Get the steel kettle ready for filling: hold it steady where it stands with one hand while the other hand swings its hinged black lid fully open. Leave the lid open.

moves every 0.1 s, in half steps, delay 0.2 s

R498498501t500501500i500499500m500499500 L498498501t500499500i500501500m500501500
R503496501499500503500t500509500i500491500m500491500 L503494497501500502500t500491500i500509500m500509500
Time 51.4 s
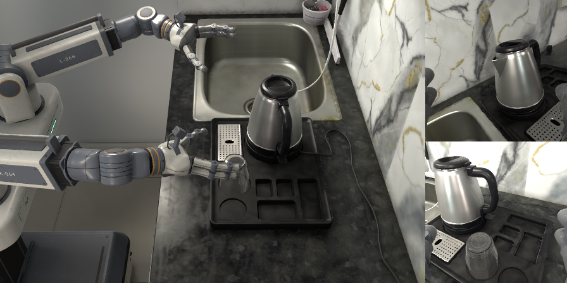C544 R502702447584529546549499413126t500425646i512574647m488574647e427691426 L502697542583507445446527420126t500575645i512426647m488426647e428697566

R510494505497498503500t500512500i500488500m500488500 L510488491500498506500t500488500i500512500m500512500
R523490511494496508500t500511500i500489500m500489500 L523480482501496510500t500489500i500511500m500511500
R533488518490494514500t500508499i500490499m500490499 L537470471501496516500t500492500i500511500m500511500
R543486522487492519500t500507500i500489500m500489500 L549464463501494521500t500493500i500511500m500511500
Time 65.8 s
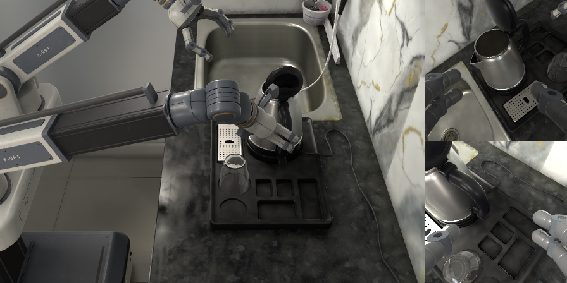C544 R535696455550574545567500425079t500451645i512547646m488548646e481659431 L503676517572564472444529423075t500546646i512455647m488455647e438651534

hold
hold
hold
hold
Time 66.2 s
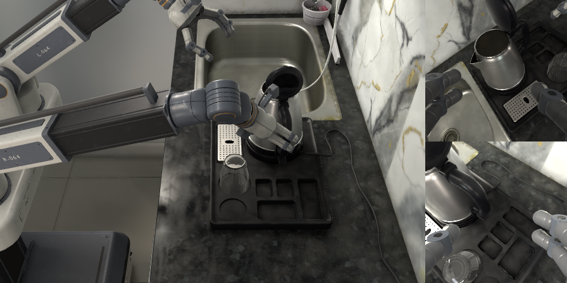C544 R535696455550574545567500425079t500451645i512547646m488548646e481659431 L503676517572564472444529423075t500546646i512455647m488455647e438651534

done
